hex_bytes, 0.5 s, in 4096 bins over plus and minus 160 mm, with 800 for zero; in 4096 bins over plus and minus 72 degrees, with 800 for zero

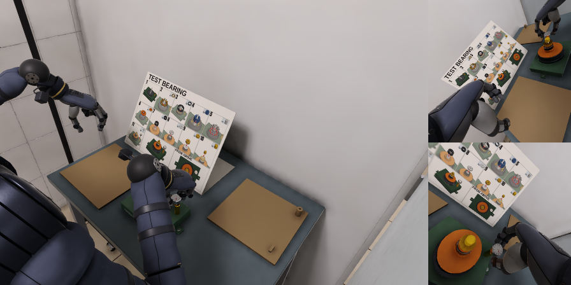R -69 635 543, 0 100 0, 65 0 76, 26, tips 14 28 125, 24 69 125, 7 67 125, -10 43 56, -22 42 51. L -370 556 760, 0 100 0, -94 0 -34, 43, tips 15 -18 124, 24 -76 125, 7 -75 125, -10 -40 66, -21 -39 59. Base. Camera 1568, 4 62 79, 100 -6 0

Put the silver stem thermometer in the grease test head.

7307B05B38008026E485F80177980280186780280087F8028027E78458017EA83E8008008008008008008E4800800800800800800800800800800800800800800800800800800
